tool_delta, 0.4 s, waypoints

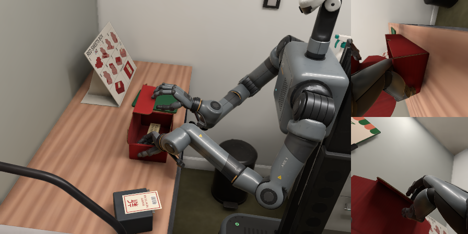R -27 732 1175, -93 36 10, -35 -93 6, 32, tips 17 21 123, 26 72 124, 6 69 124, -15 72 121. L -77 894 1054, -77 63 5, -14 -9 -99, 8, tips 17 -32 124, 24 -57 125, 6 -56 125, -13 -54 122. Base. Camera 931, 3 56 82, 100 -6 0

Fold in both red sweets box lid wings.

R494476489534494505502t500501499i500500500m500502500r500500500 L500500500500500500527t500512500i501484500m500484500r499483500 B500500500
